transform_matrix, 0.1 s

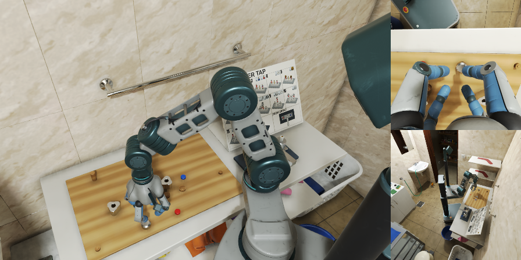R 429 48 89, -1 0 -100, 98 22 -1, 42, tips 0 -30 158, 31 0 158, 0 30 158, -30 0 157. Base. Camera 55 463 916, 34 -66 -67, -88 -47 2
matrix: -0.218 0.976 -0.007 0.429 0.976 0.218 -0.003 0.048 -0.001 -0.008 -1.000 0.089; gripper: 0.042; thumb: 0.000 -0.030 0.158; index: 0.031 0.000 0.158; middle: 0.000 0.030 0.158; ring: -0.030 0.000 0.157
base: 0.000 0.000 0.000

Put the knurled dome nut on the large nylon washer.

matrix: -0.219 0.976 -0.002 0.436 0.976 0.219 0.002 0.062 0.002 -0.001 -1.000 0.075; index: 0.031 0.000 0.157; middle: 0.000 0.030 0.157
